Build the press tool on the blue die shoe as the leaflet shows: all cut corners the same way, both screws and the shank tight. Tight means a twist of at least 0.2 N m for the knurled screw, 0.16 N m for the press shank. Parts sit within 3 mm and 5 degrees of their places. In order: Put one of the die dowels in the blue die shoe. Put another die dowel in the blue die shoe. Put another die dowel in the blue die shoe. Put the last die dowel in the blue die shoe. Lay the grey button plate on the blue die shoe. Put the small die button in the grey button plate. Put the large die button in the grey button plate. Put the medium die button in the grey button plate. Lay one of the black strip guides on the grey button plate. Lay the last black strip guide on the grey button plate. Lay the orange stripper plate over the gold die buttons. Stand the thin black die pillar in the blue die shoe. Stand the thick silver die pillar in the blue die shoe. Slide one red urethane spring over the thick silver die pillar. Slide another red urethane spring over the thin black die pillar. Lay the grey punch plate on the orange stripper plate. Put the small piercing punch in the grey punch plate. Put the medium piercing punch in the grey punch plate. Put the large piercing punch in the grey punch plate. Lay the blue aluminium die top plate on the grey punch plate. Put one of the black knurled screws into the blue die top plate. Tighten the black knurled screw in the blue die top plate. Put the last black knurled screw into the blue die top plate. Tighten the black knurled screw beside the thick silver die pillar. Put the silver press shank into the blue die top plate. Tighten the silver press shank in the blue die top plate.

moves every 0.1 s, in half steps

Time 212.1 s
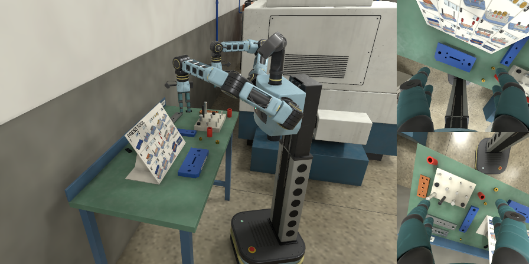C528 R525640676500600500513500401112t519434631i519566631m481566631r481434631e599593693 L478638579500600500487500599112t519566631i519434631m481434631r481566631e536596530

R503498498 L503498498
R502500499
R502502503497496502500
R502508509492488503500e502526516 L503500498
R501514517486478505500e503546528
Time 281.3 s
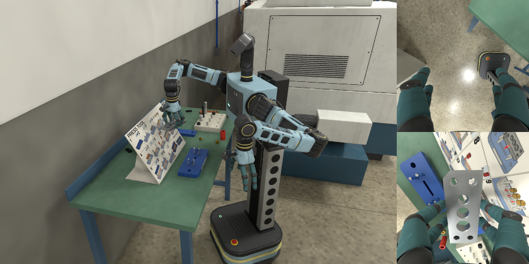C528 R462672590499600501420499560051t519467630i519534631m481534631r481467631e472612665 L538666464500600500469500595112t519566631i519434631m481434631r481566631e608640481

R529592425498450501500e482540421
R527592427498450501500e485546418
R523586435498456501500e491542429
R520576447497464500500e496538438
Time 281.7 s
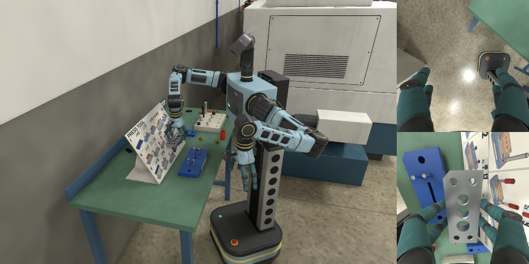C528 R466688577499600501406499535051t519467630i519534631m481534631r481467631e469619652 L538666464500600500469500595112t519566631i519434631m481434631r481566631e608640481

R513548467497476500500
hold
R503502500498496501500
hold
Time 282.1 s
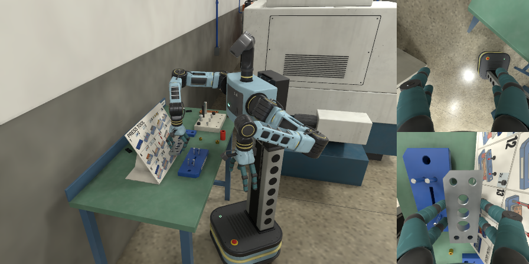C528 R468695572500600500403500524051t519467630i519534631m481534631r481467631e469622647 L538666464500600500469500595112t519566631i519434631m481434631r481566631e608640481

R502494503
hold
hold
hold
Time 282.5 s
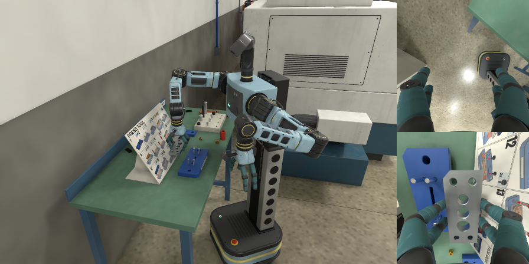C528 R468695572499600500403499525051t519467630i519534631m481534631r481467631e469622647 L538666464500600500469500595112t519566631i519434631m481434631r481566631e608640481

R499494506
R500494507
hold
hold
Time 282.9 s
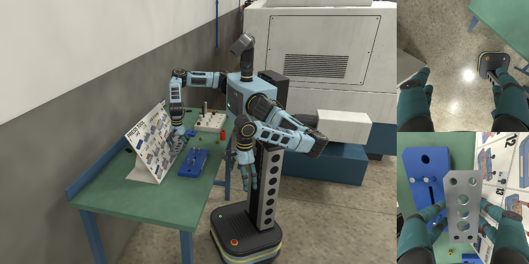C528 R467695573499600500403499525051t519467630i519534631m481534631r481467631e469622648 L538666464500600500469500595112t519566631i519434631m481434631r481566631e608640481

hold
R529498495
R557502489
R588508480
R599510478
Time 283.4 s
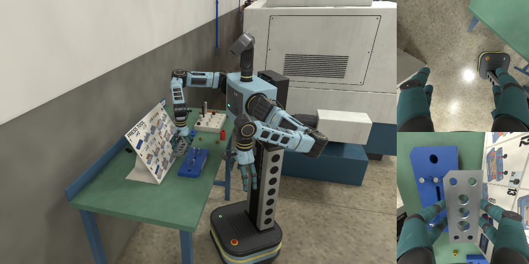C528 R474696571499600500403499525051t519467630i519534631m481534631r481467631e469623645 L538666464500600500469500595112t519566631i519434631m481434631r481566631e608640481

R594510478
R578508483
R550502492
R524498499
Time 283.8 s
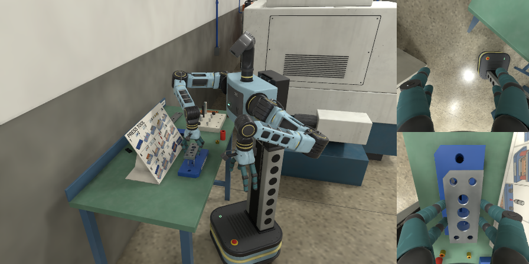C528 R488699567499600500403499525051t519467630i519534631m481534631r481467631e470623639 L539666464500600500469500595112t519566631i519434631m481434631r481566631e607640481

hold
hold
hold
hold
R501498502500502500500
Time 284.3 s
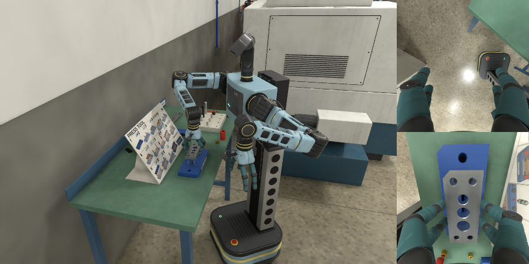C528 R489699567499600500403499525051t519467630i519534631m481534631r481467631e470623639 L538666464500600500469500595112t519566631i519434631m481434631r481566631e607640481

R502502503
R502506503
R502508503501500502500
R502508503
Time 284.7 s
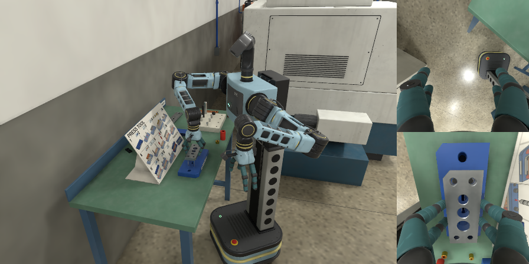C528 R489700567499600500403499526051t519467630i519534631m481534631r481467631e470624638 L538666464500600500469500595112t519566631i519434631m481434631r481566631e608640481

R502508503
R501504502500500500500
hold
hold
